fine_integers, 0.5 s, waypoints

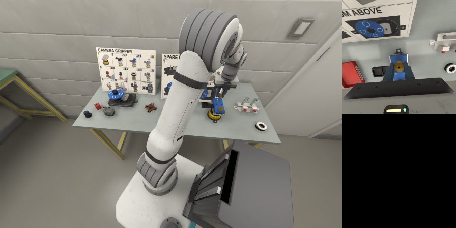R -52 -518 142, 0 -1 -100, -92 -39 1, 24. Base. Head -62 52. Camera -41 83 632, 29 -54 -79, -88 -47 0
-5190,-51799,14225,26075,-17351,41,2444,0,0,0,-10836,9062

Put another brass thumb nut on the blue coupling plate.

-5153,-51774,13522,26143,-17249,42,26,15,-1,0,-10832,9062
